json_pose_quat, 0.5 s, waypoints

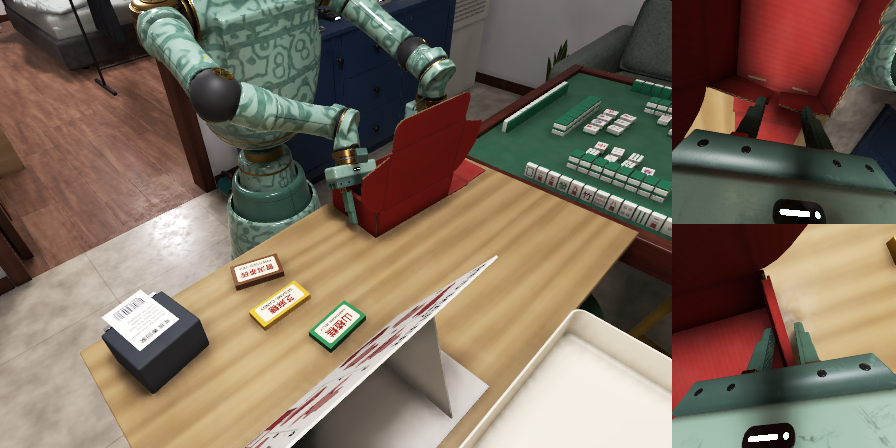R 537 -100 810, 50 -25 -83, -19 -97 17, 29. L 524 142 861, 0 -1 -100, -100 5 0, 49. Base. Camera 1080 -636 1442, -58 49 -65, 68 73 -5
{"right": {"position": [0.537, -0.100, 0.810], "rotation": [0.110, 0.954, -0.068, 0.272], "gripper": 0.029}, "left": {"position": [0.524, 0.142, 0.861], "rotation": [0.004, 0.690, -0.724, 0.001], "gripper": 0.049}, "base": [0.000, 0.000, 0.000]}

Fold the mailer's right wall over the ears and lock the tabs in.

{"right": {"position": [0.537, -0.099, 0.797], "rotation": [0.108, 0.954, -0.069, 0.271], "gripper": 0.020}, "left": {"position": [0.522, 0.142, 0.851], "rotation": [0.001, 0.689, -0.724, 0.001], "gripper": 0.050}}
